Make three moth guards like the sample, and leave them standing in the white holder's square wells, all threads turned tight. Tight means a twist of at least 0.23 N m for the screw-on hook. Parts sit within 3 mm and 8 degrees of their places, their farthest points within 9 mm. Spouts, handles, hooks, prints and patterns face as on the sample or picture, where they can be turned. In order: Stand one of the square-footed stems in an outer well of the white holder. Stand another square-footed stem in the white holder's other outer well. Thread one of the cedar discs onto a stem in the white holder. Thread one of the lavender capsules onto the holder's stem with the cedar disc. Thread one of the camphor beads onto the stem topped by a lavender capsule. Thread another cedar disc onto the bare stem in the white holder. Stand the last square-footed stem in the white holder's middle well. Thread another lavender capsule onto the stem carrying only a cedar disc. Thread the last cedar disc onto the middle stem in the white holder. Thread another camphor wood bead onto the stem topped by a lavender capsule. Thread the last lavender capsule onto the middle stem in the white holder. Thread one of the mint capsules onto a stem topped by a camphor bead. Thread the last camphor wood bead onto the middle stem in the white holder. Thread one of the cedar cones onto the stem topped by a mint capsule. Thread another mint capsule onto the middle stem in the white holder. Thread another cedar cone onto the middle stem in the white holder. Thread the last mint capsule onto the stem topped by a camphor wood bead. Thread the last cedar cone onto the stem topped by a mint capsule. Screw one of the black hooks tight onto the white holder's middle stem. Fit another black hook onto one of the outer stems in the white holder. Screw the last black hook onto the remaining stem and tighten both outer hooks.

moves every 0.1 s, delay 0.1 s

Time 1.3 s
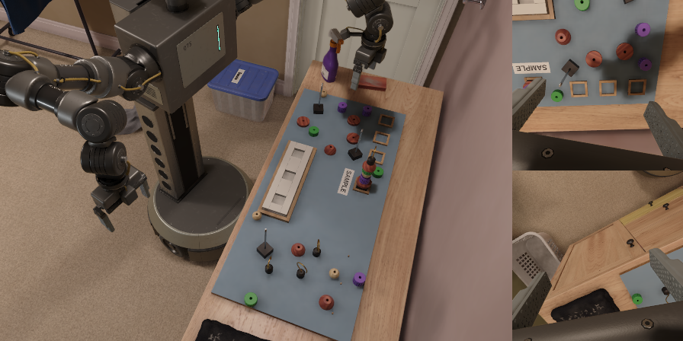C553 R420727385500600500559500581110e368648418 L584730510500600500559500581110e557651567

hold
B503500506
B511500519
R502500500 B519501532
L505503500 B520501534
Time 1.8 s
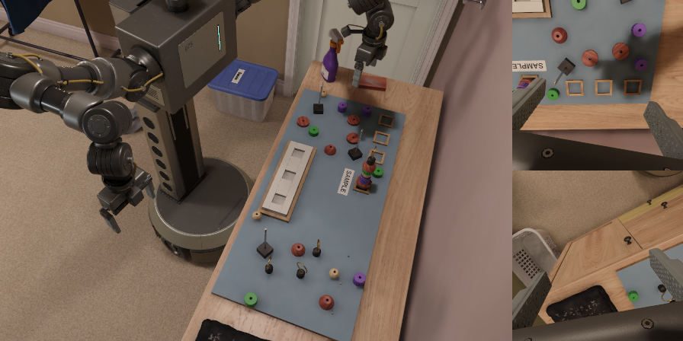C553 R430727383501600500555500583110e377648413 L588729516501600500555500583110e559651571

B514500522
L500500501
hold
R490499501
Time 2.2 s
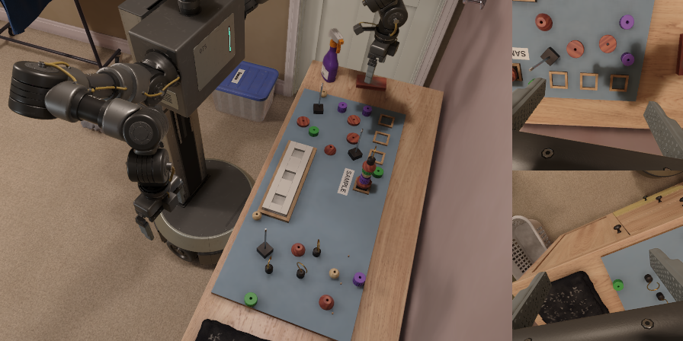C553 R442727380499600500552500586110e386648409 L595731520499600500552500586110e561651574

hold
L504503499
hold
hold
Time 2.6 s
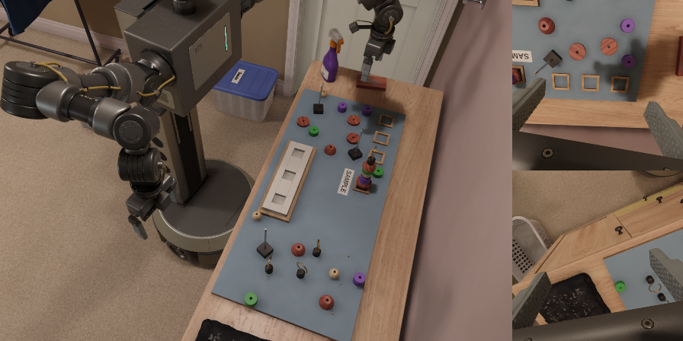C553 R441727380500600500552500585110e385648409 L593731519500600500552500585110e561651574

hold
hold
hold
hold
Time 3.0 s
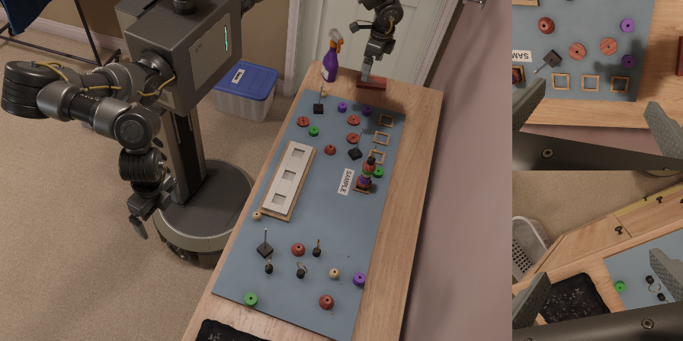C553 R440727381500600500552500585110e385648409 L592730520500600500552500585110e561651574

hold
R500501499500499498500
R498503498501499497500
R498505497501498495500
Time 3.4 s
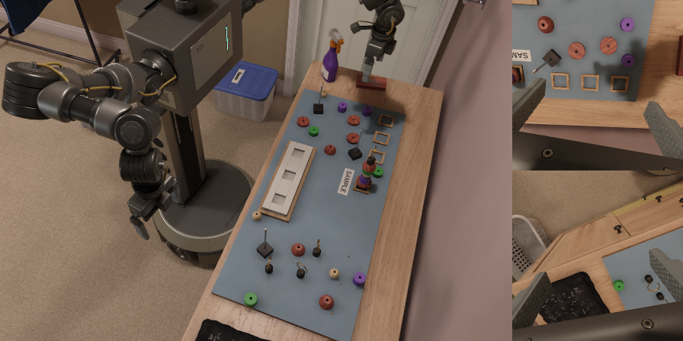C553 R440728380502600500551499586110e384648409 L593731520500600500552500585110e561651574

R500507496502497493500e486512498
R501509496502496492500e483515498
R502511496502496491500e481519496
R504512496502495489500e479524495
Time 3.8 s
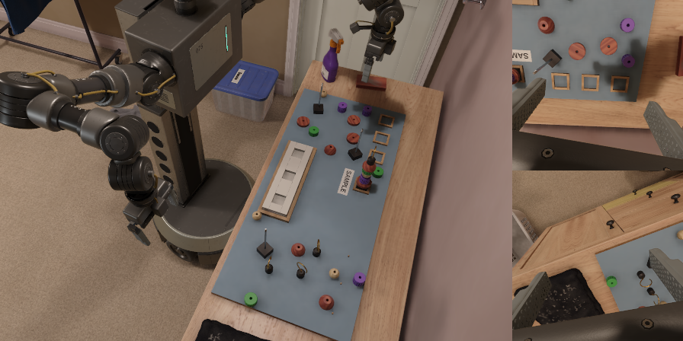C553 R440732379514599504546491588110e377656408 L593730520500600500552500585110e561651574

R506514496502494487500e478529494
R511517496501492485500e479534493
R516518497501491484500
R521519498501490483500
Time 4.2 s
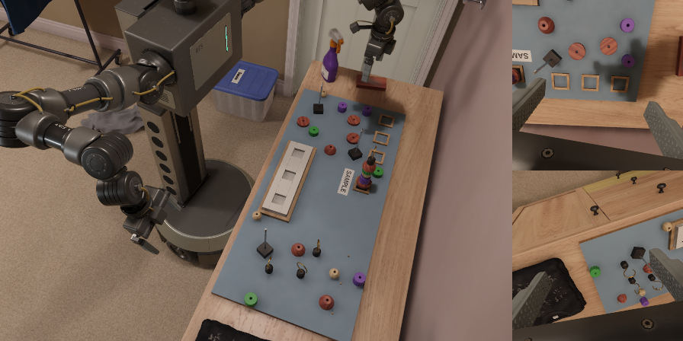C553 R443737377530595508535481592110e370665406 L593730520500600500552500585110e561651574

R528519500500488482500
R534518502499487482500e496546486
R540517506499486481500e502548485
R546515509498485481500e509548484
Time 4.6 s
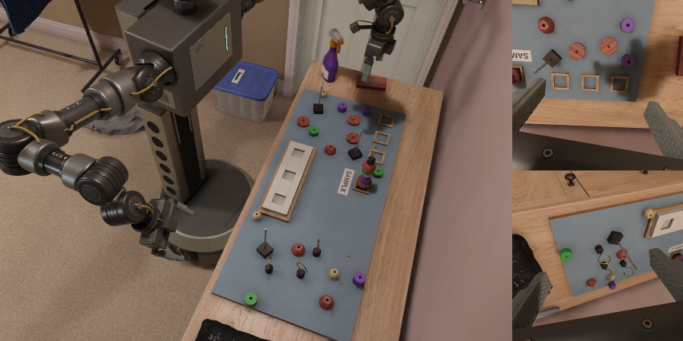C553 R458746378555582517509475596110e366688399 L593730520500600500552500585110e561651574

R549514514498484482500e515546483
R552513521497482484500
R551512526497481486500
R549511532497480489500e535531483
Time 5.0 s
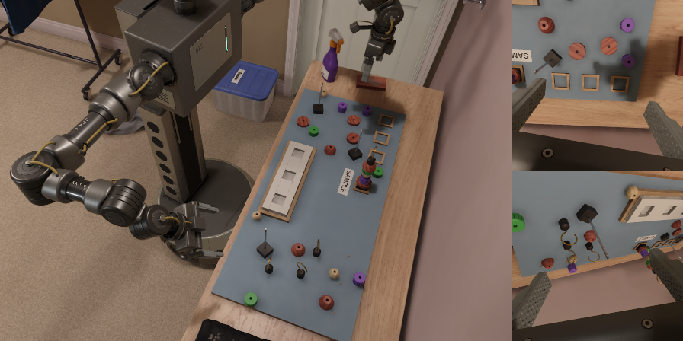C553 R479752386566569530478480595110e376706392 L593730519500600500552500585110e561651574

R547509538497479491500e540522483
R543507541496477493500e544513485
R538507543494476495500e548507485
R535505544492475497500e551501489
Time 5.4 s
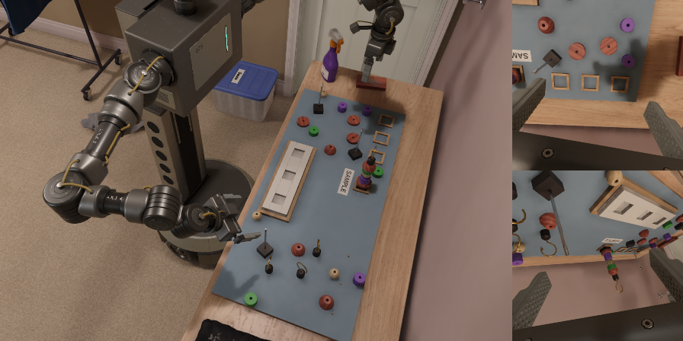C553 R496755400562564545450487586110e389713387 L593730520500600500552500585110e561651574

R531502543491475498500e553492490
R527500539490476498500e551485492
R522498534488476498500e549480495
R518498529486477499500e547474498
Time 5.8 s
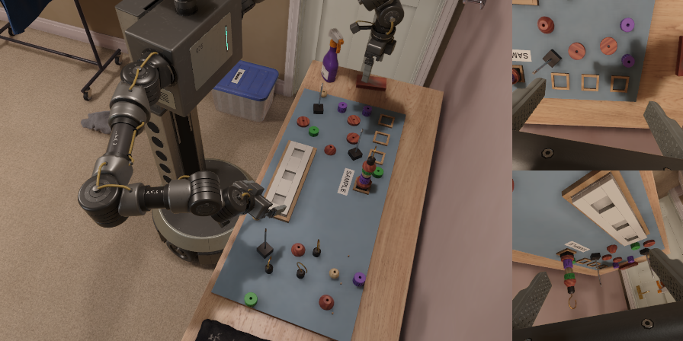C553 R509756419544571556420502560110e416708382 L593730520500600500552500585110e561651574

R513498522484478500500e544469502
R509498513483479501500e539464505
R505498503482480501500e534462508
R502499492481481502500e531461511
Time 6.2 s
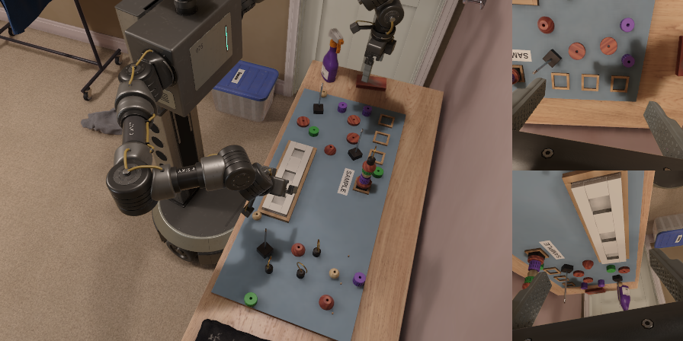C553 R514755425527584548406513530110e433694384 L593731520500600500552500585110e561651574

R498499481480482502500e526461513
R495498472480483503500e522464514
R493496465480484504500e517466514
R491494463482485504500e513470513
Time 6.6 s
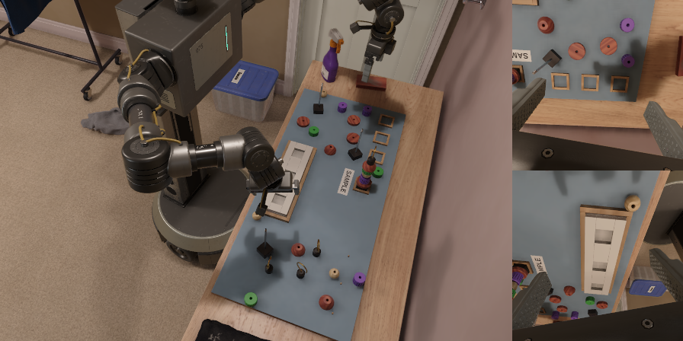C553 R512754414513595527401513501110e442678390 L593730520500600500552500585110e561651574

R490492463484487504500e509474512
R489490466486490504500e506478511
R490490470488491504500e505481510
R491490475490493504500
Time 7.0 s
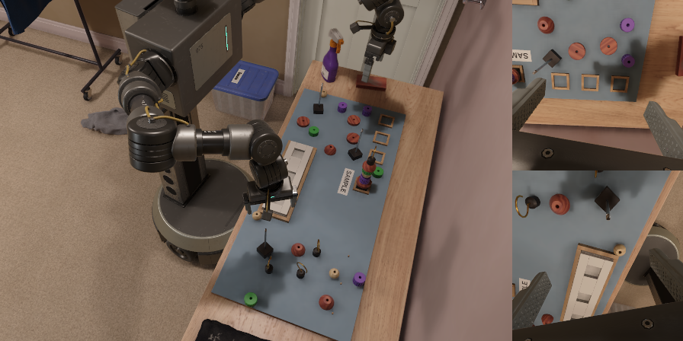C553 R508751401505599510401507485110e444671393 L593730520500600500552500585110e561651574

R493492480493495504500
R494494486495497503500
R496496492497498501500
R498498496498499501500
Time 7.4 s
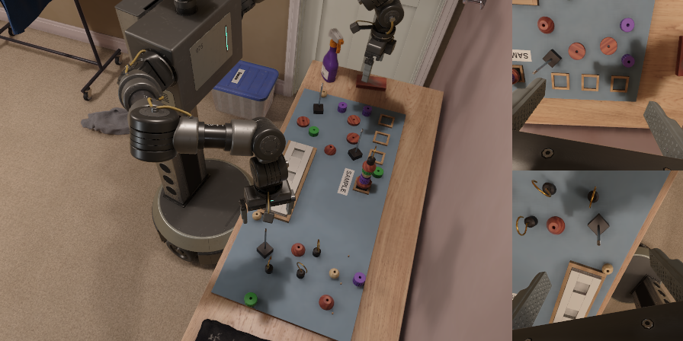C553 R506748393500600501403501477110e445666396 L593730520500600500552500585110e561651574

hold
hold
R500501501 L496495503
R500503501500499500500 L489491506500502500500
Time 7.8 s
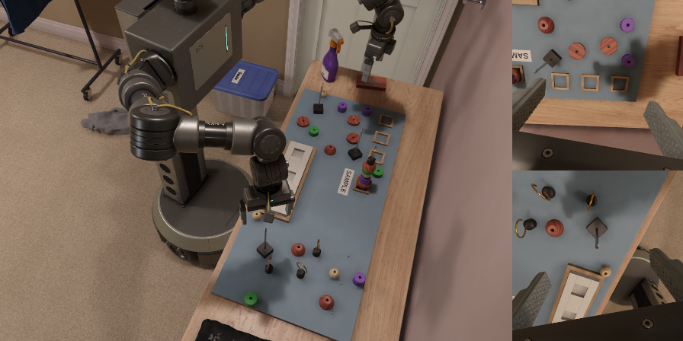C553 R506748393500600500403500477110e446665396 L592730520500600500552500585110e561651574

R499506501500494499500 L475494513500510500500
R499509501500488499500 L463502520500521500500
R499511501500481500500 L460512523500533500500e499495534
R500512501500476500460 L464520522500542501460e500498528
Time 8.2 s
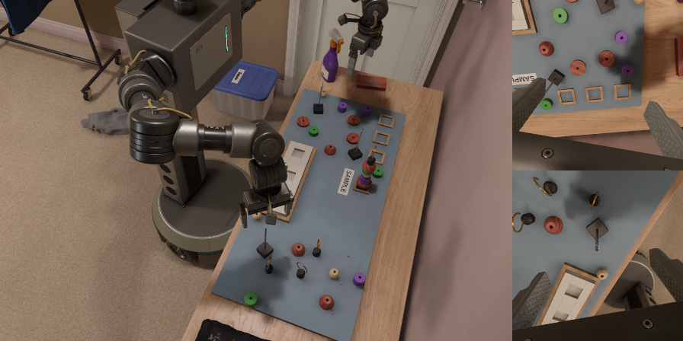C553 R505751393500600500406500465110e445667395 L581729526501600500569500573110e560648582

R501513500500473500460 L469525519500546501460e502503522
R500514499500472500460 L472528517500547501460e504507517
R500512500500473500460 L475530516500546501460e511516514
R500511500501475500460 L477532516500545500460e514521511
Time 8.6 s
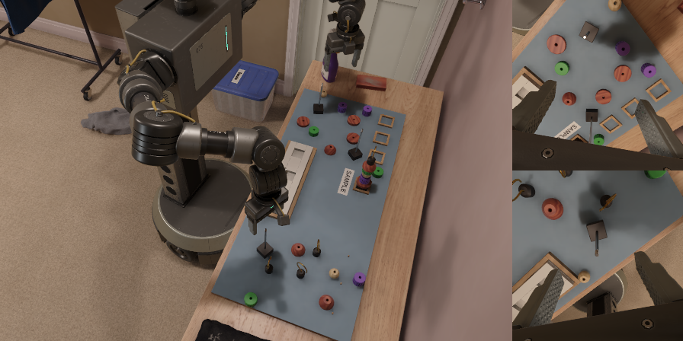C553 R505757393500600500430500428066e447668395 L567742534500600500600500507074e562651593

R500510501501478500500e501509496 L480535516500545500466
R501509501500483500500 L483536515500542500500
R500507500500488499500 L488533512500533500500
R499506500500491500500 L492527509500523501500
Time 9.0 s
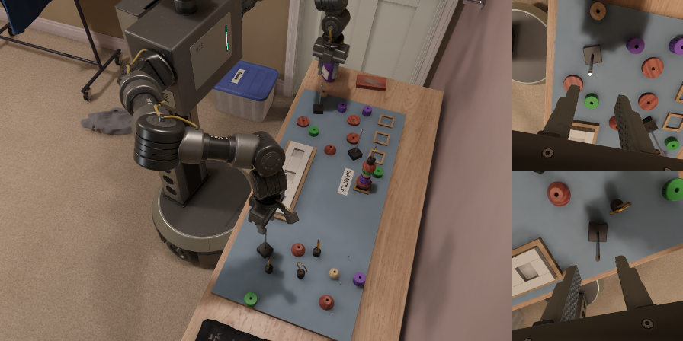C553 R506761393500600500451500413040e447671394 L560757541500600500586500450040e567659596

R499504500500495500500 L496518507500512501500
R500503500500498500500 L500511504500504500500e505511501
L501505502e503507501
Le502505501
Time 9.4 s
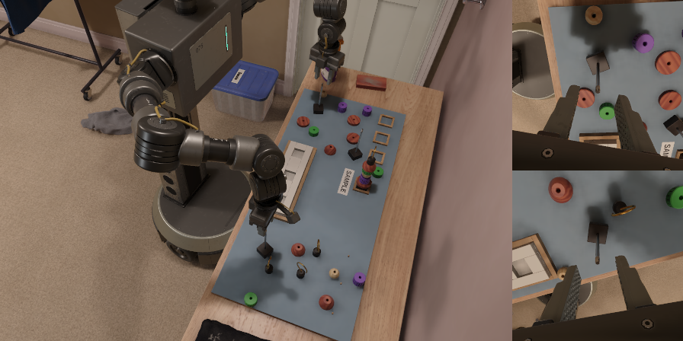C553 R505762393500600501456500410040e447672394 L559762543500600500580500440040e570664596

hold
R500500500
L500501500500500500478
L500505500
L499510501
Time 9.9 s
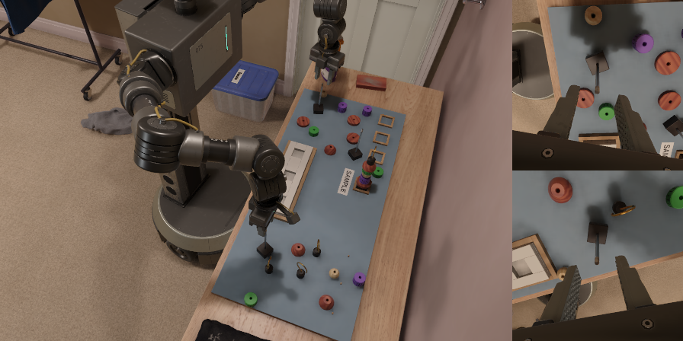C553 R505762393500600501456501410040e447672394 L559762542500600500580500440040e570665596

L499518501
L500524500
L500527500
L500525500
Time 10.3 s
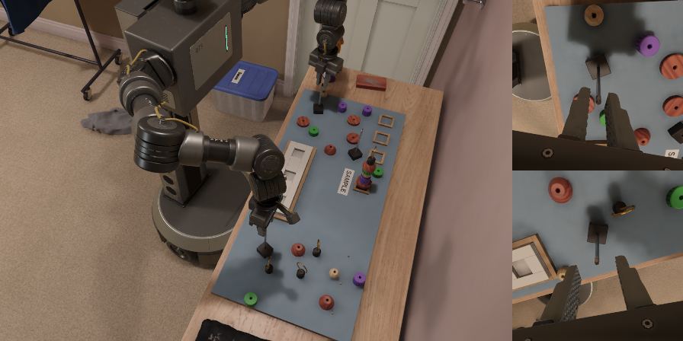C553 R505762393500600501456501410040e447672394 L559771543500600500580500440018e573672594

L500519500e507520497
L500513500e506518500
L500508500
L500504501500500500482
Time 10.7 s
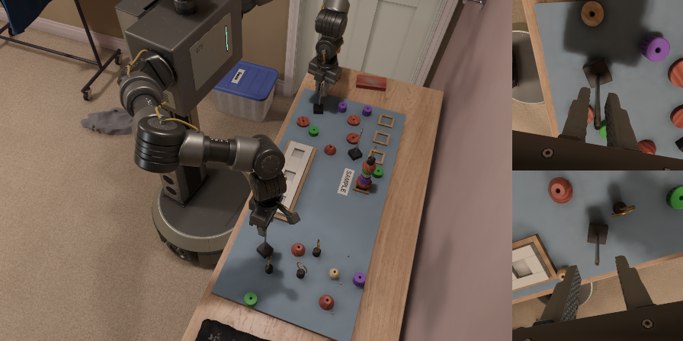C553 R505762393500600501456501410040e447672394 L559778542500600500580500440018e575678593

hold
L500501500
hold
hold
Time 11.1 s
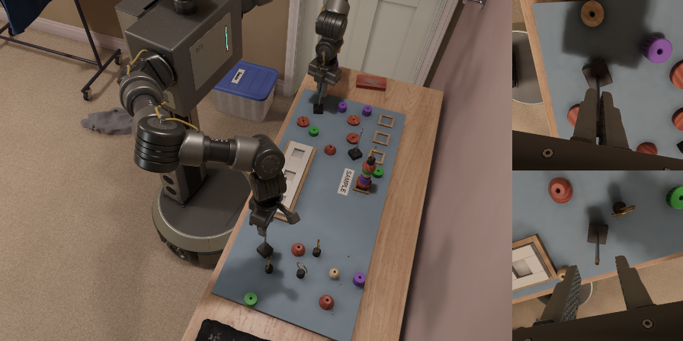C553 R505762393500600501456501410040e447672394 L559779543500600500580500440005e576679593

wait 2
L499495497
L496489491
L491484478500501500500
L485482465500503500500
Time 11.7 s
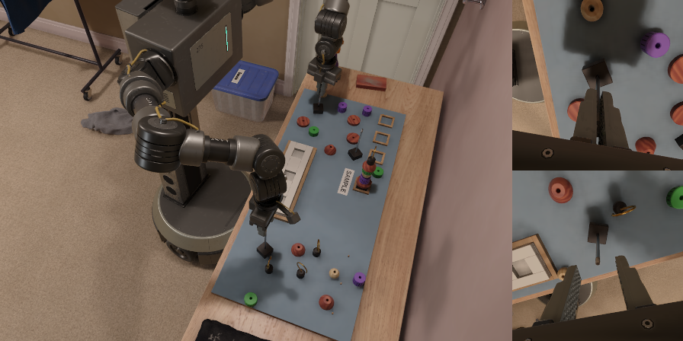C553 R506762394500600500456500410040e447672394 L558775539500600500580500440004e575676589

L482483455500506500500
L481485451500508500500e489486450
L480488450500510500500e486487448
L479490450500511500500e484491449
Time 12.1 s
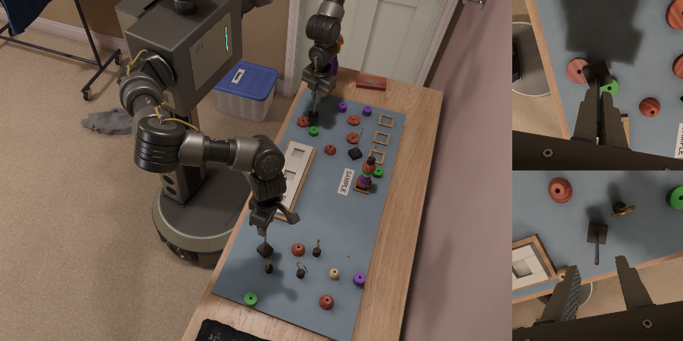C553 R505762393500600501455501410040e447672394 L550769519500600501573500432004e571670568

L479492450500511500500e483495451
L480493449499511500500e481497453
L481495451499510500500e480498457
L481497455499509500500e479500460
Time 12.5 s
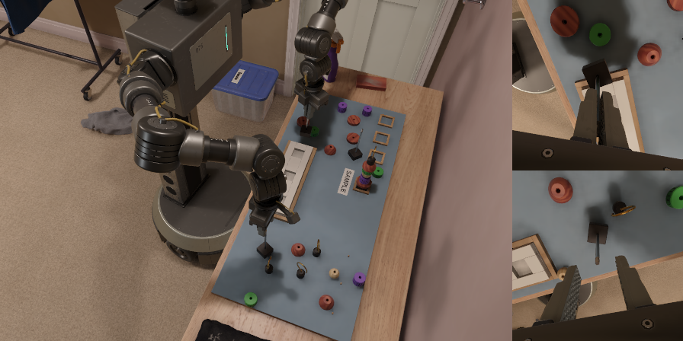C553 R505762393500600501456501410040e447672394 L541766498500600501561500421004e563669549

L484499462500506500500
L489500472500504500500
L494501483
L497502491
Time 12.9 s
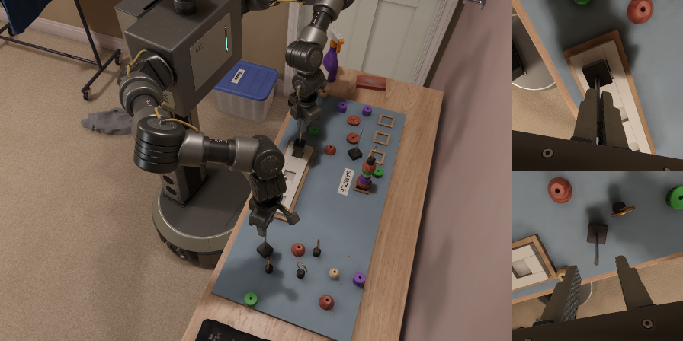C553 R505762393500600501456501410040e447672394 L536766486500600501556501417004e557669538

L499501497499500500500
hold
hold
hold
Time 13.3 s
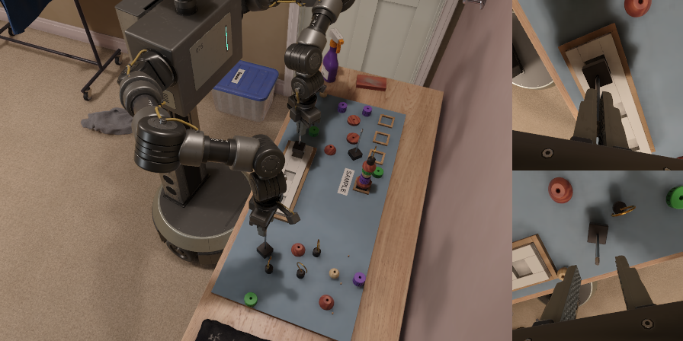C553 R505762393500600501456501410040e447672394 L536766484500600500556500417004e556670536

L498504500501500497500
L497507499503500494500
L495509498504500492500
L495509498503500492500
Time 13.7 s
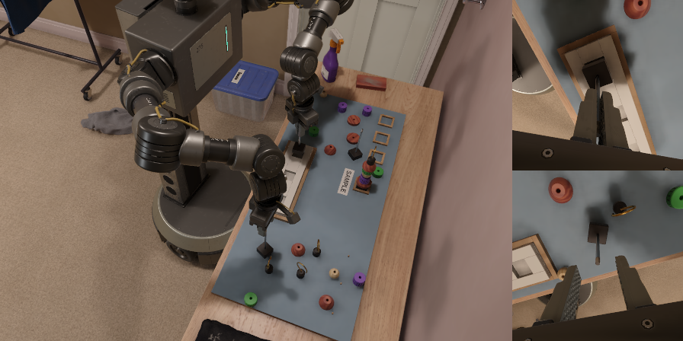C553 R506762393500600501456500410040e447672394 L535768484505600503556499417004e554670534

L497508499502500495500
L499506500
L500504500
L498503500
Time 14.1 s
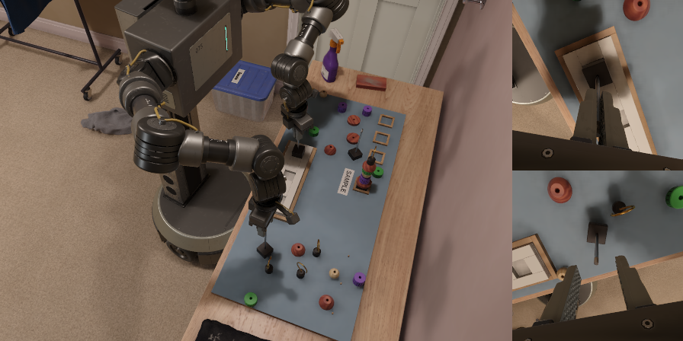C553 R505762393500600501455501410040e447672394 L534771483511599505556498417004e550672528

L497501499
L497501499
L500501500499500503500
L503502502497500506500
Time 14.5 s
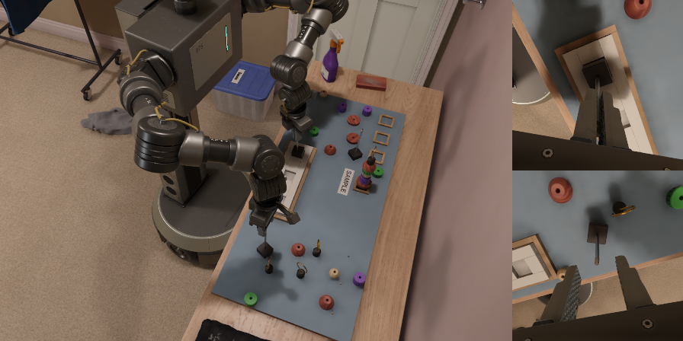C553 R505762393500600501456501410040e447672394 L533772483511599505556498417004e550673528

L505504502496500508500
L505504503497500507500
L503502501498500504500
hold
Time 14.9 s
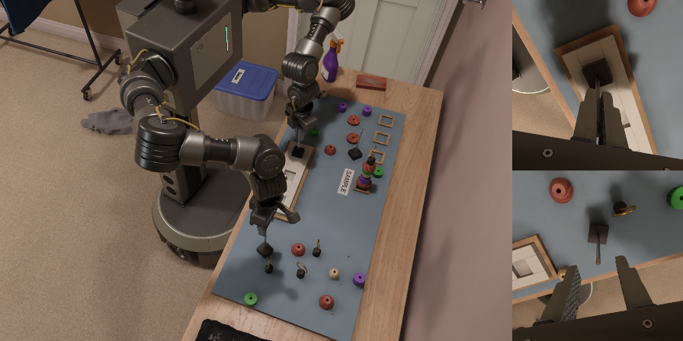C553 R506762394500600501456500410040e447672394 L536774484502600501556500417004e556675533

L499500500
hold
R500500500500500500478
R501504500
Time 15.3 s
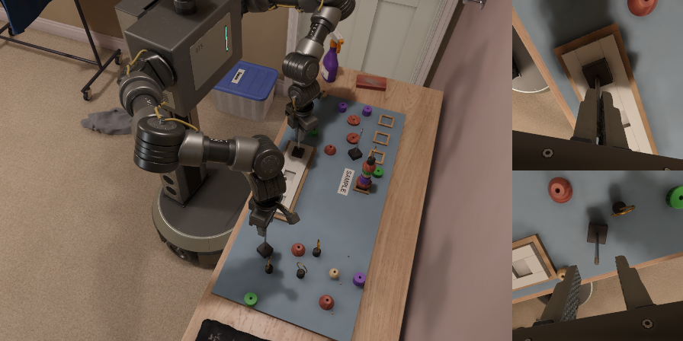C553 R505762393500600501455501410040e447672394 L535774484502600501556499417004e556675533

R501510500
R501518500e502515495 L500500500
R500524500e502522493 L501501500500500501500
R500527500 L501502501
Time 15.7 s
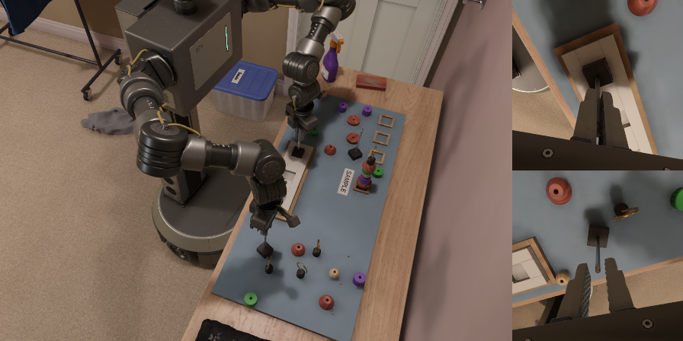C553 R506768393500600501455501410018e448675393 L535774484502600500556499417004e556675533

R500526500 L501503501500500501500
R500520500 L501502501500500501500
R499514501
R500507501
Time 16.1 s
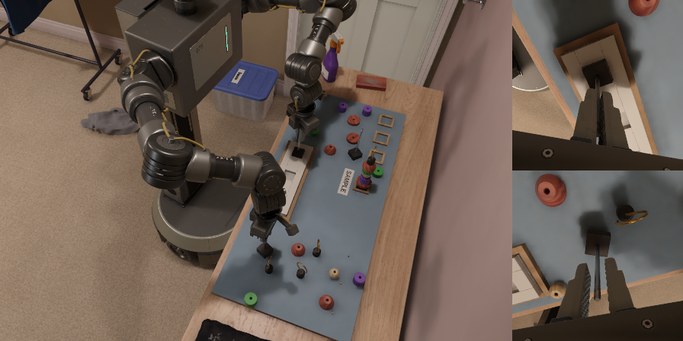C553 R506777393500600501455501410018e450682391 L536775484500600500556500417004e557676534

R500503500500500500482 L500501500500500500520
R500501500 L500500500
R500502500
L500499500
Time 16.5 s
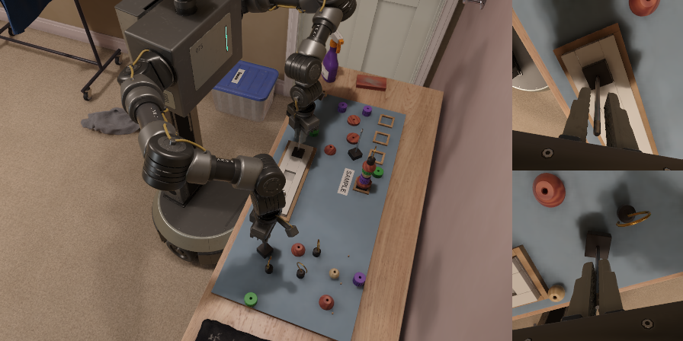C553 R506779393500600501455500410005e450684391 L536775484500600500556500417024e557676534

hold
hold
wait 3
R500498501 L503495502
R501494503 L508491506
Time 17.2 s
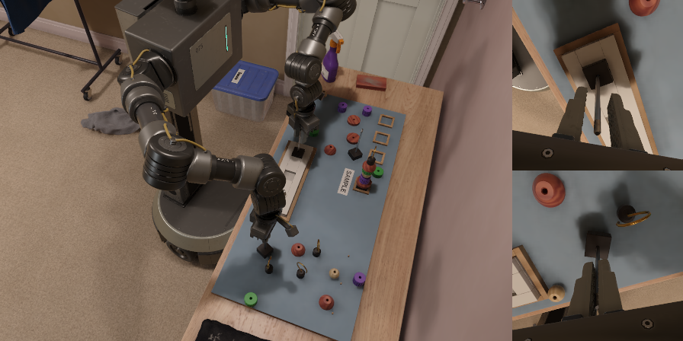C553 R506779393500600500456500410004e450684391 L536774484500600500556501417024e557676535

R503487510500499499500 L519490516500502499500e507487518
R505483518500498500500 L529494526501505498500
R507482528500494500500 L538500533503511495500
R509484534500490500500 L542508535504517493534
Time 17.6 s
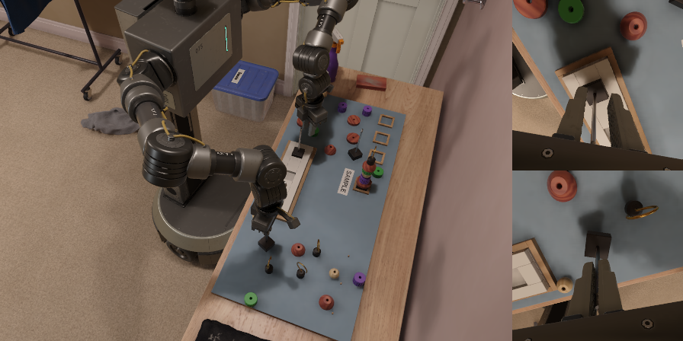C553 R508773400500600501459501409004e451680392 L547771494503600502549500413024e561672543

R510486535500488500500 L543513534504521490500
R510489535500487500500 L543515533504523489500e508499517
R510491535500486500500 L542516532503524488500e510502519
R510492535500486500500 L542517532502525487500e518515527
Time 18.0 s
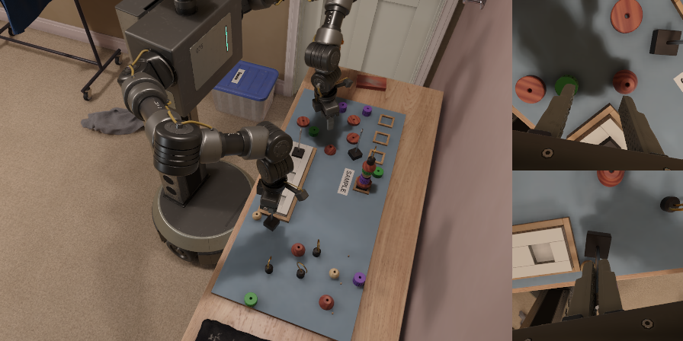C553 R511768413500600500474500403004e456677395 L563777506517598504523500403057e564672549

R510493536500487500500 L542518532501525487500e524528536
R510495536500488500500 L541518530500523488500e523528542
R509497532501490500500 L539517529499521490500e520529547
R507499526501492500500 L536514526499518491500e516525549
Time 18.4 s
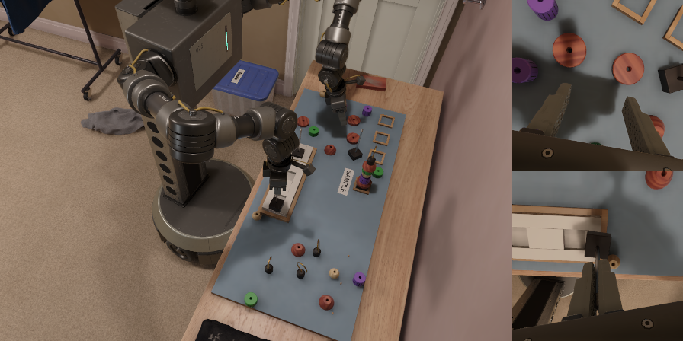C553 R515766428500600500493500400004e464673401 L581784519534594496488500401058e573680564

R505500519500495500500 L528510521499512493500e512525545
R503500514500497500500 L520507516499507496500e508522536
R502501508 L513505510499504498500
R501502504 L508503506
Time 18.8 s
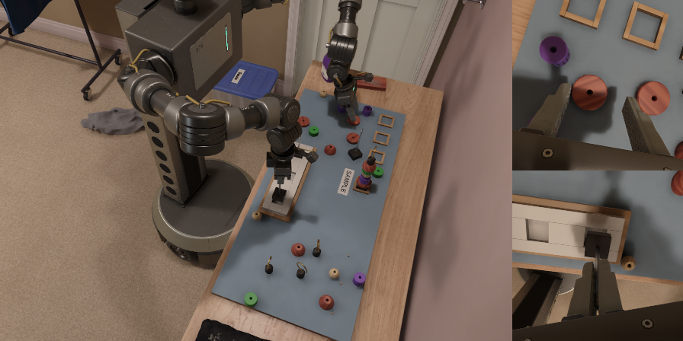C553 R518766436500600500500500400004e470673405 L592789528540591488472500404058e579692584

hold
L500500500
hold
hold
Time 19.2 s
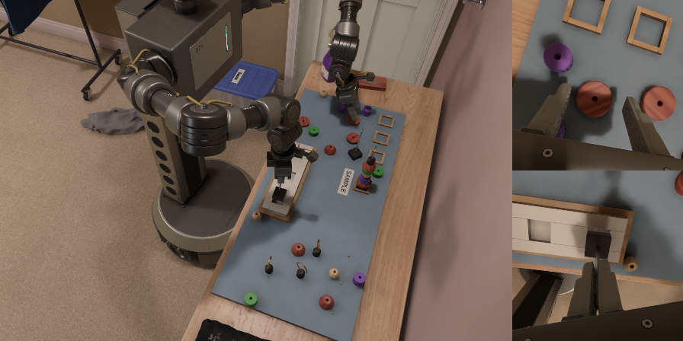C553 R518766436500600501500501400004e470673405 L593789528541591488472500404058e579692585

R499504502497500499500
R498507503494500498500
R497509505492500497500
R497509505492500497500
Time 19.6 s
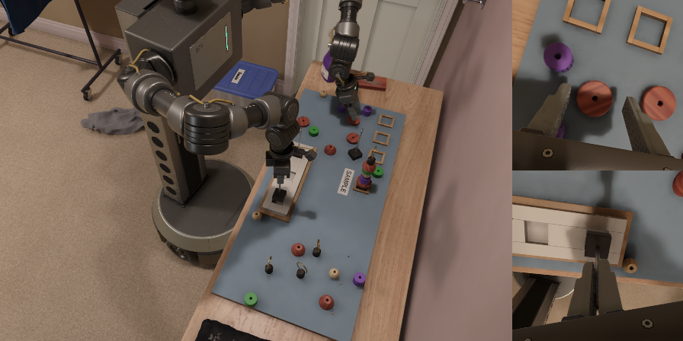C553 R517768437502600495500495400004e471673406 L593789528541591488472500404058e579692585

R498508504
R500506501499500499500
R500504501
R499502501
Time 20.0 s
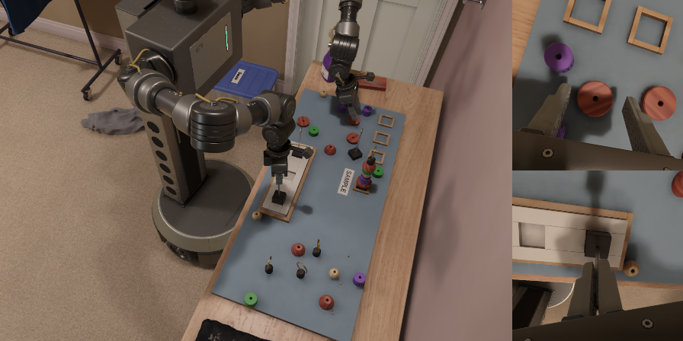C553 R517772438505599490499490401004e475674408 L593789528541591488472500404058e579692585

R498501503
hold
R500501500502500501500
R501502497505500503500
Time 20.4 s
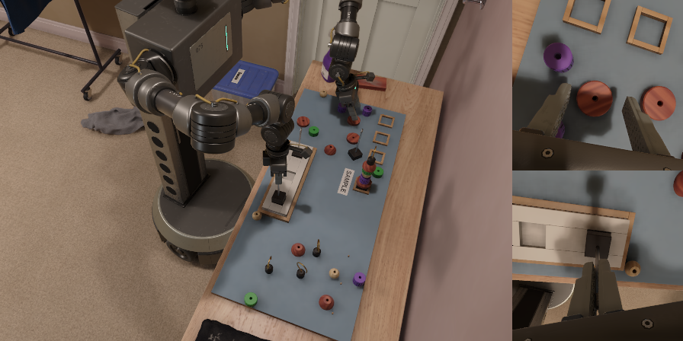C553 R516772439505599489499489401004e475675408 L593789528541591488472500404058e579692585

R502504495507500503500
R502504495507500503500e493506492
R501502497e496502496
R500500499502500500500e498500499
